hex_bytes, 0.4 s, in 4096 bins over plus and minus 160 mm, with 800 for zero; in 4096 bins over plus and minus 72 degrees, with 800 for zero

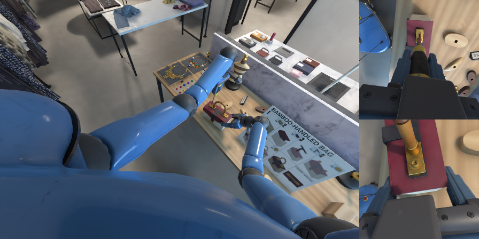R 319 775 443, -50 72 49, 70 0 71, 83. L 218 587 541, 0 100 0, 78 0 63, 30. Base. Head 18 60. Camera 1719, 0 87 50, 100 0 0

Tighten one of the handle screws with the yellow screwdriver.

8008008008008008002B97EF80483C8018063E0FF0800800800800800
